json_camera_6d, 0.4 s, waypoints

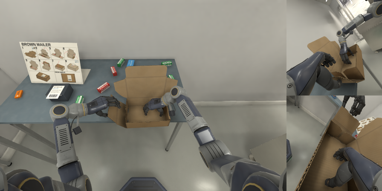R 64 119 782, -1 64 77, -99 -11 8, 77, tips 15 -1 124, 22 92 125, 5 90 124, -12 92 122, -28 94 107. L -159 81 654, 48 33 81, -73 66 16, 58, tips 15 -10 124, 21 -83 125, 4 -83 126, -12 -84 122, -28 -86 110. Base. Head 0 50. Camera 690, 0 -64 -76
{"right": {"position": [0.064, 0.119, 0.782], "rotation": [-0.140, 0.763, -0.632, -0.990, -0.114, 0.082], "gripper": 0.077, "thumb": [0.015, -0.001, 0.124], "index": [0.022, 0.092, 0.125], "middle": [0.005, 0.090, 0.124], "ring": [-0.012, 0.092, 0.122], "little": [-0.028, 0.094, 0.107]}, "left": {"position": [-0.159, 0.081, 0.654], "rotation": [0.485, 0.669, -0.563, -0.731, 0.664, 0.158], "gripper": 0.058, "thumb": [0.015, -0.010, 0.124], "index": [0.021, -0.083, 0.125], "middle": [0.004, -0.083, 0.126], "ring": [-0.012, -0.084, 0.122], "little": [-0.028, -0.086, 0.110]}, "base": [0.000, 0.000, 0.000], "head": [0.001, 0.872]}

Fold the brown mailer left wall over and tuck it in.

{"right": {"position": [0.066, 0.128, 0.791], "rotation": [-0.143, 0.758, -0.637, -0.990, -0.115, 0.086], "gripper": 0.073, "thumb": [0.015, 0.003, 0.125], "index": [0.021, 0.091, 0.125], "middle": [0.004, 0.092, 0.125], "ring": [-0.012, 0.092, 0.121], "little": [-0.028, 0.094, 0.108]}, "left": {"position": [-0.099, 0.063, 0.643], "rotation": [0.511, 0.657, -0.555, -0.774, 0.632, 0.035], "gripper": 0.057, "thumb": [0.016, -0.011, 0.124], "index": [0.021, -0.083, 0.125], "middle": [0.004, -0.083, 0.126], "ring": [-0.012, -0.084, 0.122], "little": [-0.028, -0.086, 0.110]}, "base": [0.000, 0.000, 0.000], "head": [0.001, 0.872]}
